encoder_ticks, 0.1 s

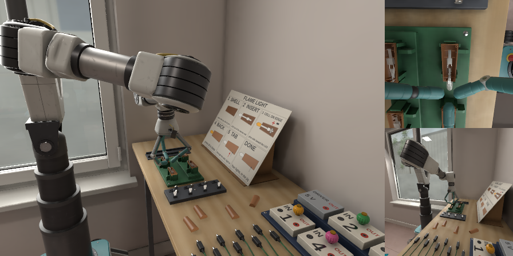R joints 82 42 -109 135 64 -75 -54, 398 -74 30, 3 5 -100, -88 48 -1, 15, tips 0 -14 168, 12 7 168, -12 7 167. Torso joints 363. Base. Camera 169 -924 492, 34 88 -33, 93 -36 0
2982,2530,805,3582,2772,1195,1431,15,0,-14,168,12,7,168,-12,7,167,363,0,0,2048

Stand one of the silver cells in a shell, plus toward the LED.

2984,2529,805,3588,2763,1192,1436,15,0,-14,168,12,7,168,-11,7,167,363,0,0,2048
